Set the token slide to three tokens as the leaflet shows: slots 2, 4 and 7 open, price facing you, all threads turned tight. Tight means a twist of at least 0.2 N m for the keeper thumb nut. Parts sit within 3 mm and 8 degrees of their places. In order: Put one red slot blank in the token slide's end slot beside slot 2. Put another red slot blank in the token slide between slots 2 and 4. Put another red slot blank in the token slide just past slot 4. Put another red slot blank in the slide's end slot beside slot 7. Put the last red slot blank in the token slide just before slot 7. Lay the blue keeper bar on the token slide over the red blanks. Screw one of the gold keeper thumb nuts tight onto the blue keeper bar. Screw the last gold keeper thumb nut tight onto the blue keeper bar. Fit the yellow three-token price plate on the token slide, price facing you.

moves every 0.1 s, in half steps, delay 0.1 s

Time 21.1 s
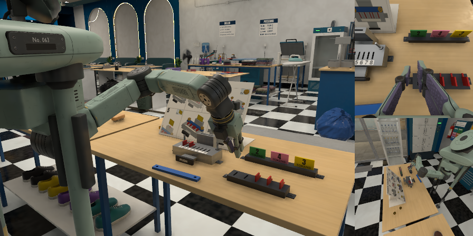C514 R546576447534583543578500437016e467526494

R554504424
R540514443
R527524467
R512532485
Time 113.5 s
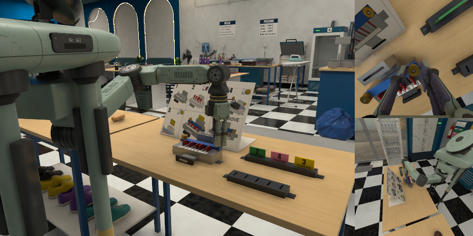C514 R535581485500600500539500408032e453525523

R500500500500386500500e502502500
R500500500500384502500e502506502
R500500500500384500500
R500500500500386500500e500502500
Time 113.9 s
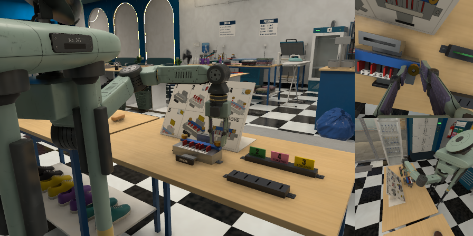C514 R535581485500600500594500467032e454526523

R500500500500386500500e502500500
R500500500500384500500
R500500500500384500500
R500500500500410500500
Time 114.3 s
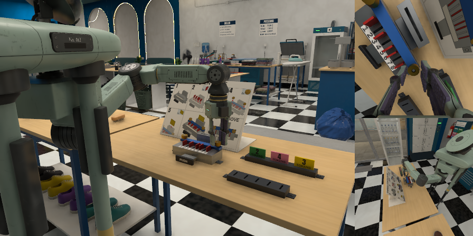C514 R535581485500600500589500545032e453524523

R500502502500452500500
R500502504
hold
R498500500500500500468
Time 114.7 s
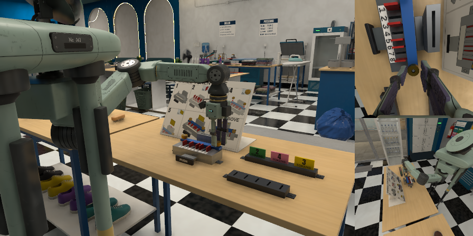C514 R535581485500600500571500571032e452521521

hold
R500500500
hold
hold
